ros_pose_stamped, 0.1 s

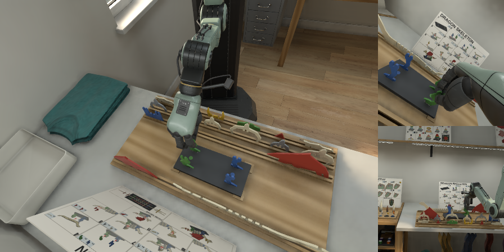R 652 -73 108, 7 -3 -100, 94 -34 7, 0, tips 19 45 148, 30 64 150, 8 64 150, -13 52 68. Base. Camera 936 26 656, -52 -17 -84, -10 99 -14
pose: {position: {x: 0.6521, y: -0.0729, z: 0.1076}, orientation: {x: 0.819, y: 0.573, z: 0.020, w: 0.031}}
gripper: {position: 0.0004}
thumb: {thumb_x: 0.0194, thumb_y: 0.0448, thumb_z: 0.1479}
index: {index_x: 0.0303, index_y: 0.0642, index_z: 0.1498}
middle: {middle_x: 0.0077, middle_y: 0.0644, middle_z: 0.1495}
ring: {ring_x: -0.0134, ring_y: 0.0519, ring_z: 0.0676}
base: {forward: 0.0000, left: 0.0000, turn_left: 0.000}

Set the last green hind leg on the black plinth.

pose: {position: {x: 0.6521, y: -0.0729, z: 0.1023}, orientation: {x: 0.819, y: 0.573, z: 0.020, w: 0.031}}
gripper: {position: 0.0000}
thumb: {thumb_x: 0.0205, thumb_y: 0.0553, thumb_z: 0.1445}
index: {index_x: 0.0291, index_y: 0.0587, index_z: 0.1478}
middle: {middle_x: 0.0078, middle_y: 0.0588, middle_z: 0.1466}
ring: {ring_x: -0.0134, ring_y: 0.0520, ring_z: 0.0676}
base: {forward: 0.0002, left: 0.0000, turn_left: 0.000}
